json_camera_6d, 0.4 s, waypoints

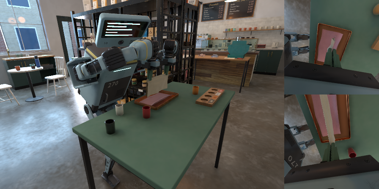R 50 -107 1004, -5 92 40, 79 28 -55, 2. L 183 -163 1144, -6 91 40, 77 30 -56, 2. Base. Camera 437, -3 -94 -34
{"right": {"position": [0.050, -0.107, 1.004], "rotation": [0.616, -0.285, 0.734, 0.786, 0.284, -0.549], "gripper": 0.002}, "left": {"position": [0.183, -0.163, 1.144], "rotation": [0.631, -0.278, 0.724, 0.773, 0.296, -0.561], "gripper": 0.002}, "base": [0.000, 0.000, 0.000]}

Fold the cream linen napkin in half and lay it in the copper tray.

{"right": {"position": [0.007, -0.094, 1.052], "rotation": [0.613, -0.282, 0.738, 0.780, 0.365, -0.508], "gripper": 0.000}, "left": {"position": [0.144, -0.150, 1.195], "rotation": [0.631, -0.286, 0.721, 0.766, 0.373, -0.523], "gripper": 0.005}, "base": [0.000, 0.000, 0.000]}
